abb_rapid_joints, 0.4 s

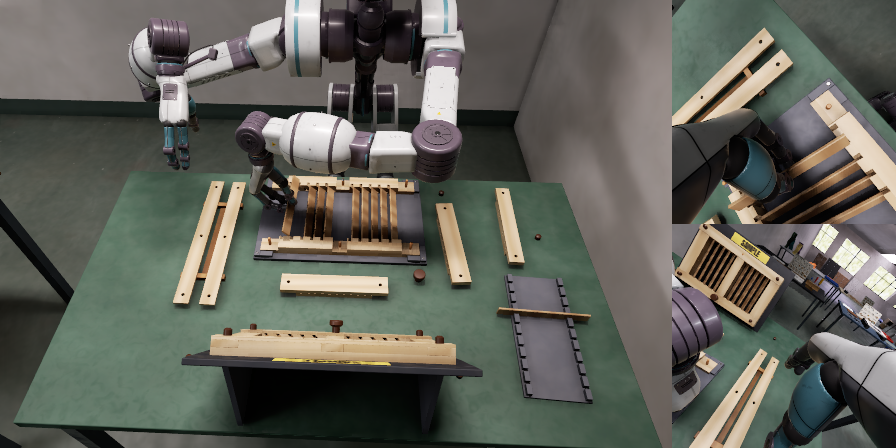R joints 32 70 37 134 77 -100 30, 501 -459 279, 0 0 -100, 100 0 0, 119, tips 21 -14 152, 30 130 154, 6 130 155. L joints 118 -3 -92 101 81 -95 10, 494 -222 65, 13 67 -73, -2 74 67, 0, tips 21 -48 153, 34 -67 154, 9 -69 154. Torso joints 376. Base. Camera 1410 -53 1055, -64 -2 -76, -3 100 0
T_ROB_R: MoveAbsJ [31.9,69.8,37.3,133.5,77.2,-100.3,30.0], vmax, fine, tool0;
T_ROB_R: g_MoveTo 119.0;
T_ROB_R: Set_thumb [21.3,-13.5,151.9];
T_ROB_R: Set_index [29.9,129.6,153.6];
T_ROB_R: Set_middle [5.8,130.3,154.5];
T_ROB_L: MoveAbsJ [117.9,-3.1,-92.3,101.0,81.1,-95.2,10.1], vmax, fine, tool0;
T_ROB_L: g_MoveTo 0.1;
T_ROB_L: Set_thumb [20.8,-47.6,153.2];
T_ROB_L: Set_index [34.1,-67.4,154.5];
T_ROB_L: Set_middle [8.6,-68.8,154.2];
Set_torso [375.7];
Set_base [0.0,0.0,0.0];

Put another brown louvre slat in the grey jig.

T_ROB_R: Set_thumb [21.3,-13.4,152.0];
T_ROB_R: Set_index [30.0,129.5,153.6];
T_ROB_R: Set_middle [5.7,130.2,154.5];
T_ROB_L: MoveAbsJ [117.6,-3.0,-92.8,100.8,80.4,-95.1,10.9], vmax, fine, tool0;
T_ROB_L: g_MoveTo 0.0;
T_ROB_L: Set_thumb [23.5,-64.9,147.2];
T_ROB_L: Set_index [31.8,-58.2,150.9];
T_ROB_L: Set_middle [8.0,-62.1,150.5];
Set_base [0.1,-0.1,0.0];
